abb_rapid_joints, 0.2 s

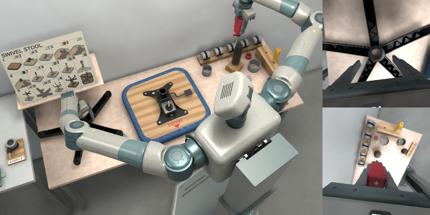R joints 91 73 -82 101 -87 98 -54, 542 -508 373, 1 2 -100, -99 14 -1, 42. L joints 83 38 -119 59 103 -59 19, 712 418 91, 0 0 -100, 1 -100 0, 122. Torso joints 758. Base. Camera -286 512 1784, 42 -26 -87, -58 -82 -4
T_ROB_R: MoveAbsJ [91.0,72.9,-81.7,100.9,-87.4,97.9,-53.7], vmax, fine, tool0;
T_ROB_R: g_MoveTo 41.7;
T_ROB_L: MoveAbsJ [83.5,38.2,-118.6,59.2,103.3,-59.4,19.1], vmax, fine, tool0;
T_ROB_L: g_MoveTo 122.0;
Set_torso [757.7];
Set_base [0.0,0.0,0.0];

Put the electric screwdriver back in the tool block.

T_ROB_R: MoveAbsJ [90.0,77.8,-81.1,96.6,-88.3,97.9,-61.5], vmax, fine, tool0;
T_ROB_R: g_MoveTo 31.8;
